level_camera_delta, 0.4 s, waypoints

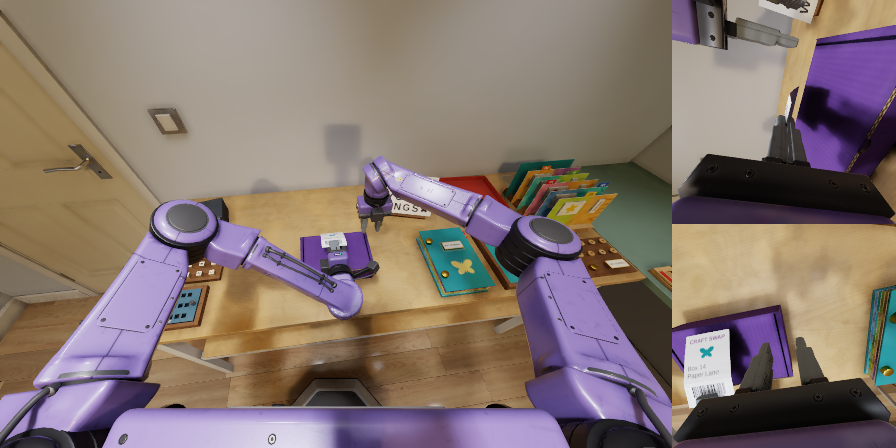R 110 562 457, 0 100 0, 99 0 11, 34. L -6 557 383, -12 34 93, 4 94 -34, 0. Base. Head 0 50. Camera 1503, 0 77 64, 100 0 0

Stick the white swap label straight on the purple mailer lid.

R497500502500499501500 L506500499500501500499 B500500500 E500500
